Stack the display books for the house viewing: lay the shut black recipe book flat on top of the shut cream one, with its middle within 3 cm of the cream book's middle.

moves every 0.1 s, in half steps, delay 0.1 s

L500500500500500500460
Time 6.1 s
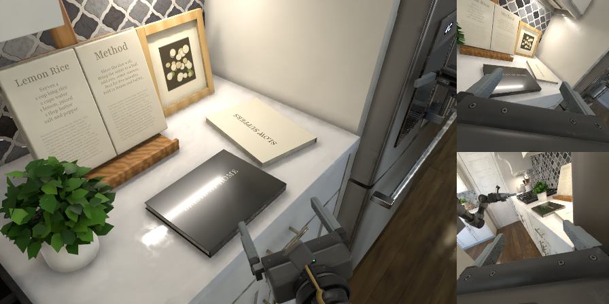C538 R635617464414507450450505587110e751637481 L521611353475507596594479526110e582646265

L495504506
L486510518496498498500
L469520536492496496500
L450532557484494492500
L436544575480492490500
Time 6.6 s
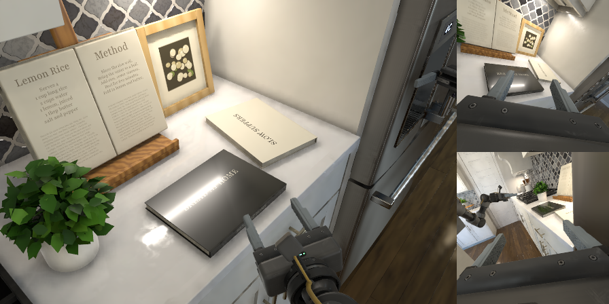C538 R635617464414507450450505587110e751637481 L518614357473511596594479528070e579645267

L428548584476490491500
L426548588476490491500e418472561
L426546588474490492500e417472572
L429546588474488492500e422472583
L427546589473488490500e425470591
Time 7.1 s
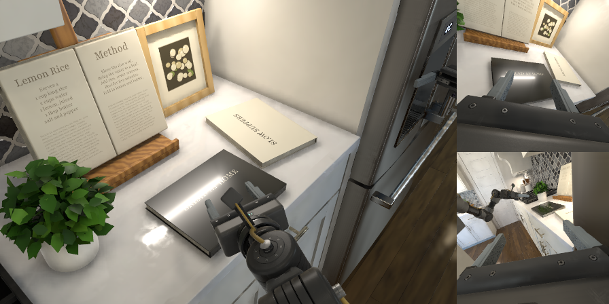C538 R635617464414507450450505587110e751637481 L499626380468533589589478540070e557637283

L431544592472486489500e429466603
L432544593470486487500e432462613
L437542592468486487500e438456621
L439542593465486486500
L444538589463486488500
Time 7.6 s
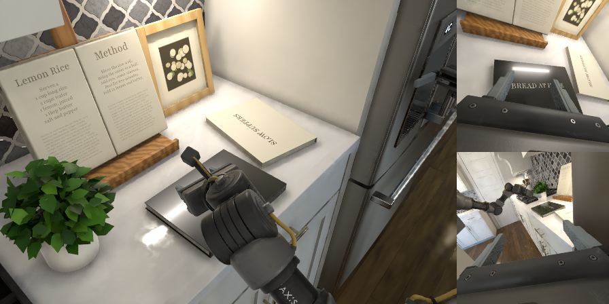C538 R635617464414507450450505587110e751637481 L483637402464557574582481554070e541628310

L449532586463486488500
L458528581462486486500
L469526578462484486500
L479524573462484486500
L491522564465484486500
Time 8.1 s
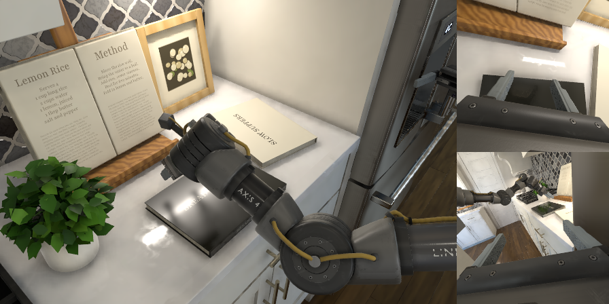C538 R635617464414507450450505587110e751637481 L473645421465580549573491568070e535608342

L500516553466484488500
L508514537470486490500
L508508521478490494500
hold
hold
